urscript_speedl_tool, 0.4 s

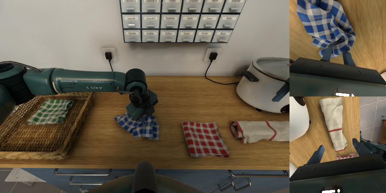R 479 303 274, -1 100 1, -1 1 -100, 91. L 7 409 321, 16 98 15, 73 -22 65, 33. Base. Head 0 42. Camera 1358, 0 67 74, 100 0 0

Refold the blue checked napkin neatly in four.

speedl(in_tool([0.000, 0.000, 0.000, 0.00, 0.00, 0.00]), a=5) # right
rq_move(45) # right
speedl(in_tool([0.000, 0.005, -0.038, 0.11, -0.03, 0.08]), a=5) # left
rq_move(179) # left
set_base([0.000, 0.000, 0.000])
set_head([0.00, 0.00])
